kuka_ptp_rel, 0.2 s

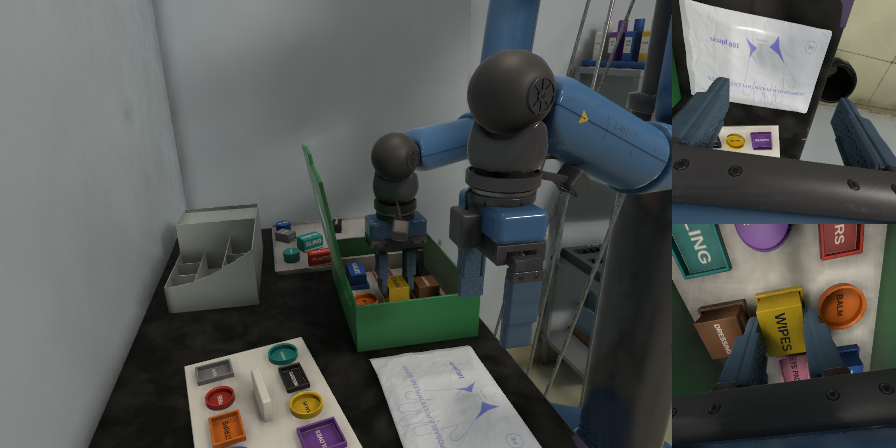R joints -35 2 90 0 -91 125, 382 -1 39, 0 1 -100, 100 0 0, 35. L joints 17 -8 123 0 -113 -17, 361 301 160, 2 1 -100, 0 100 1, 94. Torso joints 744. Base. Camera 581 717 432, -13 -93 -35, -99 16 -5

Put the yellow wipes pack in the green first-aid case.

R: PTP_REL {A1 -0.05, A2 0.11, A3 -0.88, A4 0.00, A5 0.77, A6 0.05}
R: GRIP(33.1)
